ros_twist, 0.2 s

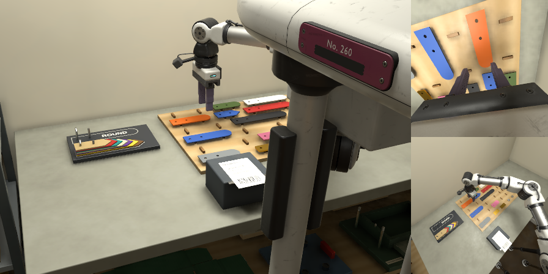R 845 -20 77, 0 0 -100, 100 -3 0, 50. Base. Camera -343 493 620, 82 -35 -45, -39 -92 1

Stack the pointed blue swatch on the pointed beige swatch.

twist: {linear: {x: 0.037, y: -0.224, z: -0.009}, angular: {x: 0.01, y: 0.00, z: 0.05}}
gripper: {position: 0.050}
cmd_vel: {linear: {x: 0.000, y: 0.000}, angular: {z: 0.00}}
